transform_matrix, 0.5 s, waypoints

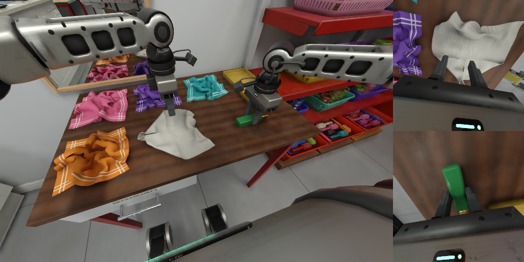R 390 -324 755, 0 0 -100, 100 2 0, 32. L 463 -39 817, 0 1 -100, -100 -2 0, 46. Base. Head -17 50. Camera 113 -23 1100, 61 -19 -77, -30 -96 0
right matrix: -0.022 1.000 0.001 0.390 1.000 0.022 0.000 -0.324 0.000 0.001 -1.000 0.755; gripper: 0.032
left matrix: 0.021 -1.000 -0.002 0.463 -1.000 -0.021 0.005 -0.039 -0.005 0.002 -1.000 0.817; gripper: 0.046
base: 0.000 0.000 0.000
head: -0.300 0.876

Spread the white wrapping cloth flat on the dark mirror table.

right matrix: -0.020 1.000 0.003 0.390 1.000 0.020 -0.001 -0.324 -0.001 0.003 -1.000 0.761; gripper: 0.050
left matrix: 0.020 -1.000 -0.001 0.466 -1.000 -0.020 0.005 -0.046 -0.005 0.001 -1.000 0.815
